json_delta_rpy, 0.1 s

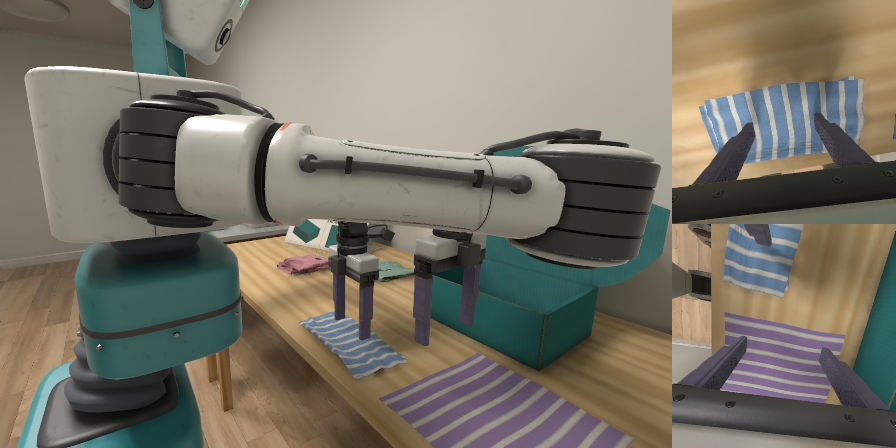R 463 -189 107, 0 0 -100, 100 3 0, 110. L 403 17 39, 0 0 -100, -3 -100 0, 90. Base. Camera 3 -558 405, 52 83 -20, 85 -53 0

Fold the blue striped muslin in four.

{"left": {"position": {"x": 0.0, "y": -0.1, "z": -3.0}}}
